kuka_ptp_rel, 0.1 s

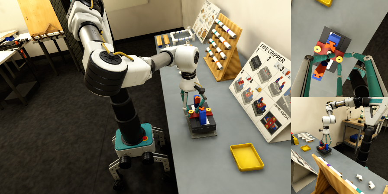R joints 48 75 -80 127 62 -73 -117, 389 -342 100, 0 0 -100, -99 12 0, 36, tips 0 -24 199, 21 12 199, -21 12 199. Torso joints 469. Base. Camera 251 -1018 740, -7 80 -59, 98 -6 -19

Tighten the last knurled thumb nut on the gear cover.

PTP_REL {A1 -0.30, A2 0.55, A3 -0.07, A4 0.92, A5 -0.35, A6 0.09, A7 0.48}
